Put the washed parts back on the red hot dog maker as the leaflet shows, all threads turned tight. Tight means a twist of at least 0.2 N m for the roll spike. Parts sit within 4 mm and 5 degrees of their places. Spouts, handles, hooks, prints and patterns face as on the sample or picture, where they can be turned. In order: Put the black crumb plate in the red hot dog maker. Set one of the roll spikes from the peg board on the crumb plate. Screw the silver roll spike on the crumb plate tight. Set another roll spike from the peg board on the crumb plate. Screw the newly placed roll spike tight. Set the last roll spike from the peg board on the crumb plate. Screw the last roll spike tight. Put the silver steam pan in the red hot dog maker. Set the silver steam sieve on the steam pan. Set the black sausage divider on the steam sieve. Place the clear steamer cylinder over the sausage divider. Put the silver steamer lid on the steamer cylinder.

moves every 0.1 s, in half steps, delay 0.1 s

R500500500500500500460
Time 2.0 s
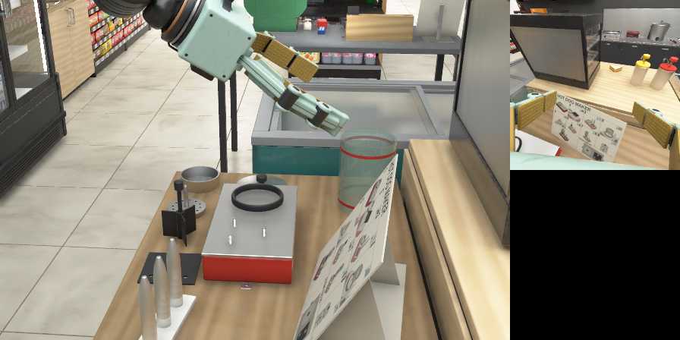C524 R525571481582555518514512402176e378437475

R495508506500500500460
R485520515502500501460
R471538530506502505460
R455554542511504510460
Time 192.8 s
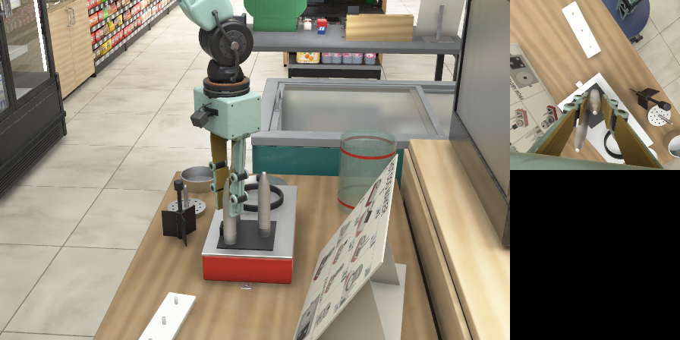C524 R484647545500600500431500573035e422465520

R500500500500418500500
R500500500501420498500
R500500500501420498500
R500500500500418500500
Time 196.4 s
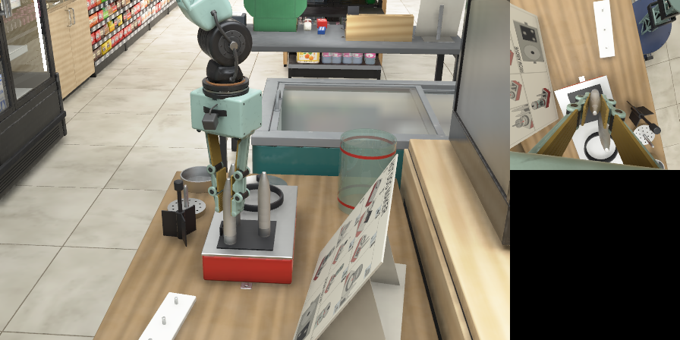C524 R484647545500600500417500556026e422465520

R500500500500584500500
R500500500500584500500
R500500500500582500500
R500500500500582500500
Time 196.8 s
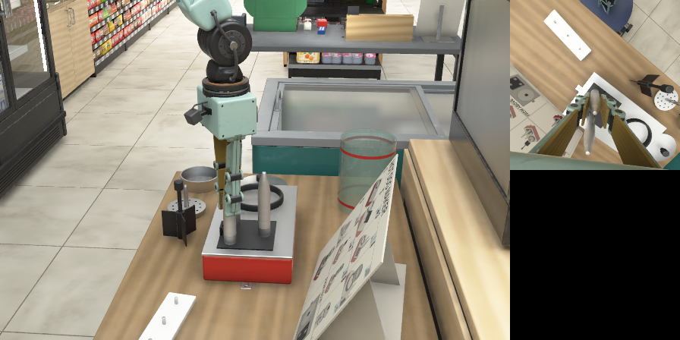C524 R484647545500600500458500591026e422465520

R500500500500578500500
R500500500500572500500
R500500500500562500500
R500500500502548501500
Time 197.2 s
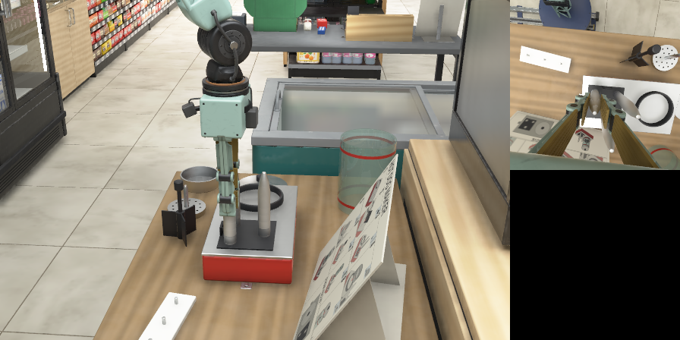C524 R484647545500600500519500598027e422465520

R500500500502534501500
R500500500500522500500
R500500500498514499500
R500500500500512500500
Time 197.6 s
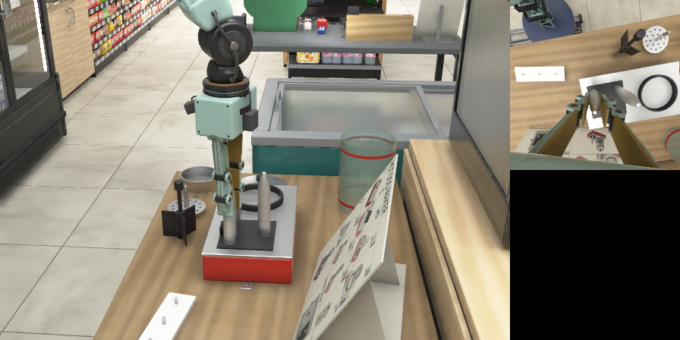C524 R484647545500600500539500592026e422465520

R500500500502512501500
hold
hold
R500500500498508499500
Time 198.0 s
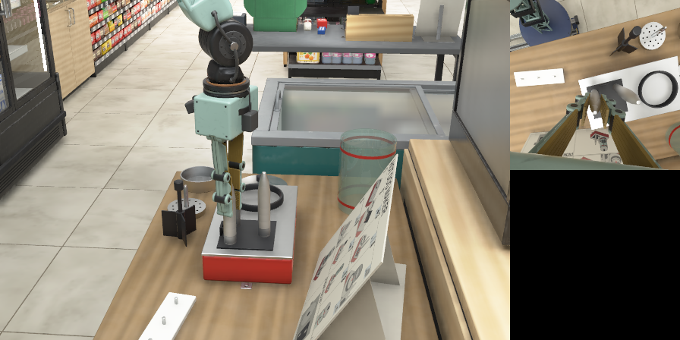C524 R484647545500600501545499589026e422465520

R499500502500514500500
R499500502500516500500
R500500500500516500500
hold
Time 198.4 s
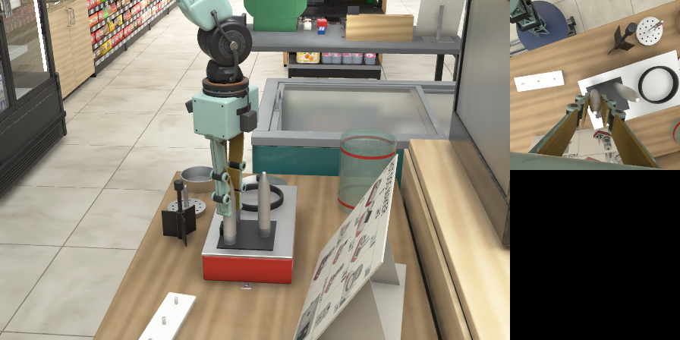C524 R484647545500600500552500585026e422465520

hold
hold
R500500500502508501500
R500500500502514501500
R500500500500516500500
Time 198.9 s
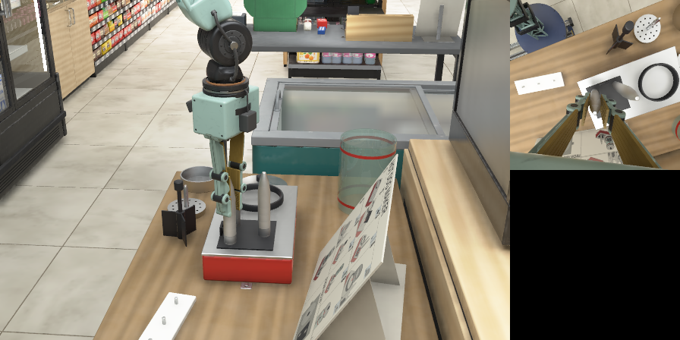C524 R484647545500600500556500583026e422465520

R500500500498514499500
R500500500500510500500
hold
hold
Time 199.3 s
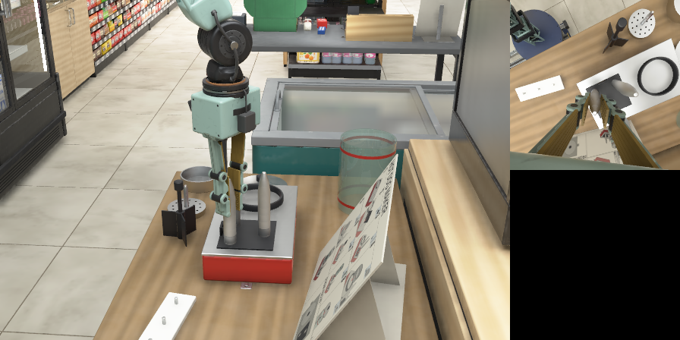C524 R484647545500600500563500578026e422465520

R500500500498502499512
hold
hold
hold
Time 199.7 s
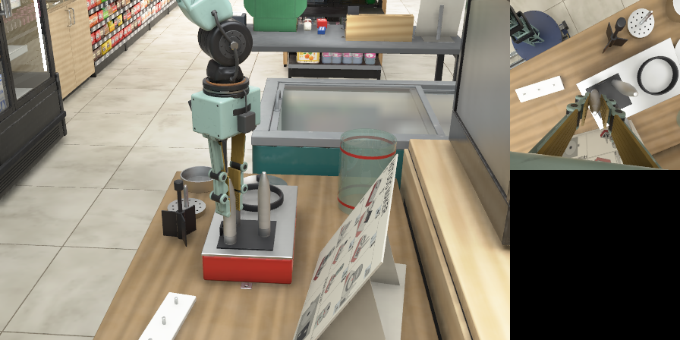C524 R484647545500600500563500577029e422465520

hold
hold
R500480500
R500458500
R500428500
